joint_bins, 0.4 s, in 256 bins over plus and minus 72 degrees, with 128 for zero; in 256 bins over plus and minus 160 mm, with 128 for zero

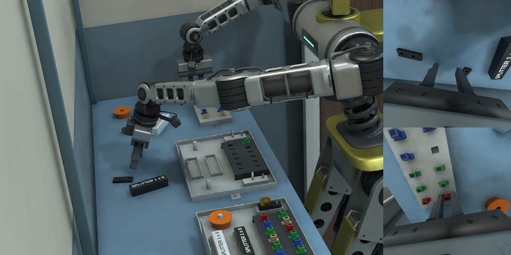R joints 84 90 -104 101 -94 71 -79, 337 -486 31, 0 0 -100, 100 0 0, 18. L joints 81 -17 -104 36 -102 63 -130, 575 -110 32, 34 -5 -94, 16 99 0, 42. Torso joints 440. Base. Camera 579 1427 897, -10 -88 -46, -98 16 -10

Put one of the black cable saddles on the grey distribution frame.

128 128 128 128 128 128 128 41 132 134 129 132 129 131 132 98 128 128 128 128
